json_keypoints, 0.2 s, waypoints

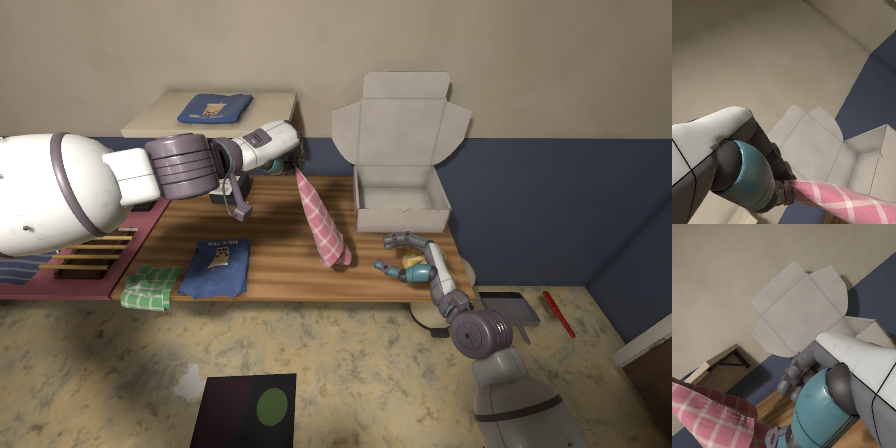R 637 -119 968, 45 87 -22, 89 -42 16, 45, tips 21 25 153, 30 91 154, 6 90 154. L 725 89 1153, 61 -18 -77, -52 64 -56, 0, tips 20 -49 154, 30 -64 155, 6 -61 155. Base. Head 0 43. Camera 165 -1 1504, 73 0 -68, 0 -100 0
{"right": {"points": [582.6, -223.0, 994.1, 607.7, -105.3, 963.1, 665.4, -132.6, 973.4], "thumb": [21.4, 25.4, 153.5], "index": [29.8, 90.5, 154.4], "middle": [5.9, 90.3, 154.2]}, "left": {"points": [651.8, 110.4, 1245.9, 719.9, 95.1, 1147.7, 730.4, 82.3, 1159.0], "thumb": [19.6, -49.0, 154.3], "index": [29.8, -63.9, 155.3], "middle": [6.1, -61.1, 154.7]}, "base": [0.0, 0.0, 0.000], "head": [-0.001, 0.752]}

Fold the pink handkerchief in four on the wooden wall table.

{"right": {"points": [574.4, -221.5, 971.8, 602.5, -102.0, 952.5, 659.4, -132.3, 955.5], "thumb": [21.4, 25.1, 153.1], "index": [30.6, 89.7, 154.4], "middle": [5.9, 90.4, 154.0]}, "left": {"points": [650.5, 104.6, 1260.0, 722.3, 93.1, 1164.0, 732.2, 79.7, 1175.1], "thumb": [22.6, -67.8, 148.5], "index": [28.9, -50.9, 150.5], "middle": [6.7, -55.7, 152.4]}, "head": [-0.003, 0.752]}
